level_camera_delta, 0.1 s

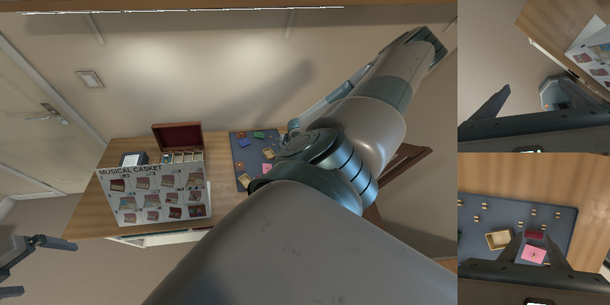R 288 710 479, 0 100 0, 9 0 -100, 58. L -551 580 8, 0 100 0, 64 0 77, 128. Base. Head -50 52. Camera 770, 0 79 61, 100 0 0

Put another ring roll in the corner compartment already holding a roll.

R499511499501500500500 L500500500500500500500 B500500500
